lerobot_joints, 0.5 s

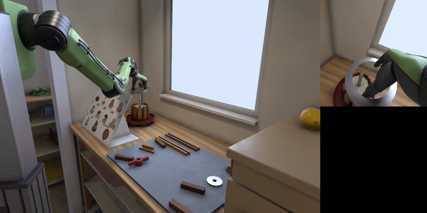R joints 36 27 74 -74 56, 659 -442 245, 27 8 -96, 50 -86 7, 54, tips 16 1 126, 16 96 127, 6 44 74, -10 40 66. Torso joints 828. Camera -695 -447 529, 95 -9 -28, -10 -100 0
{"j1.pos": 35.8, "j2.pos": 27.2, "j3.pos": 73.9, "j4.pos": -73.9, "j5.pos": 55.6, "grip.pos": 56, "thumb_x.pos": 16.0, "thumb_y.pos": 0.8, "thumb_z.pos": 126.4, "index_x.pos": 15.6, "index_y.pos": 96.0, "index_z.pos": 126.6, "middle_x.pos": 6.1, "middle_y.pos": 43.8, "middle_z.pos": 74.0, "ring_x.pos": -9.9, "ring_y.pos": 40.2, "ring_z.pos": 65.6, "t1.pos": 828.4}

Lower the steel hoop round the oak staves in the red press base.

{"j1.pos": 47.8, "j2.pos": 22.5, "j3.pos": 52.6, "j4.pos": -64.6, "j5.pos": 51.3, "grip.pos": 100, "thumb_x.pos": 16.7, "thumb_y.pos": -38.8, "thumb_z.pos": 108.6, "index_x.pos": 16.3, "index_y.pos": 131.0, "index_z.pos": 108.4, "middle_x.pos": 6.6, "middle_y.pos": 43.7, "middle_z.pos": 73.5, "ring_x.pos": -9.9, "ring_y.pos": 39.8, "ring_z.pos": 65.6, "t1.pos": 828.5}
